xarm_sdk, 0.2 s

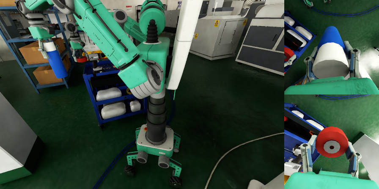R 611 -88 287, 0 1 -100, 57 82 1, 71. L 562 173 394, -1 1 -100, 0 100 1, 59. Base. Camera -67 691 555, 21 -80 -56, -97 -23 -3
right.set_servo_cartesian([611.5, -88.3, 286.7, 179.6, -0.1, 145.0])
right.set_gripper_position(524)
left.set_servo_cartesian([562.2, 172.9, 394.3, 179.7, -0.4, -179.8])
left.set_gripper_position(430)
base.move(0.0, 0.0, 0.0)

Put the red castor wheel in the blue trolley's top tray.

right.set_servo_cartesian([610.2, -88.0, 288.1, 179.7, 0.1, 145.1])
right.set_gripper_position(456)
left.set_servo_cartesian([560.8, 173.1, 396.1, 179.9, -0.2, -179.8])
left.set_gripper_position(359)
base.move(-15.6, -55.8, -6.7)
